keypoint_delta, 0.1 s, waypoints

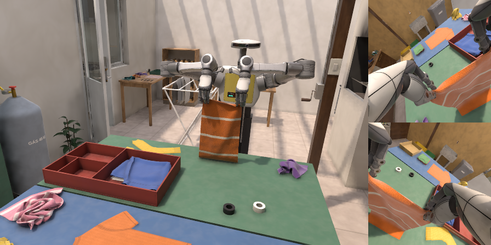R 139 396 1468, 4 99 13, -28 14 -95, 0, tips 17 41 135, 26 55 136, 9 55 138, -11 51 132. L 318 396 1413, 4 99 13, 28 -14 95, 0, tips 17 -39 134, 26 -54 136, 2 -52 135, -11 -50 131. Base. Camera 1595, 1 34 94, 100 -2 0

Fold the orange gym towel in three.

R493515478505495515505498516t505537483i495482491m496486492r500500500 L494514478504495519501499511t504468484i493522490m503510494r500498501 B499500500
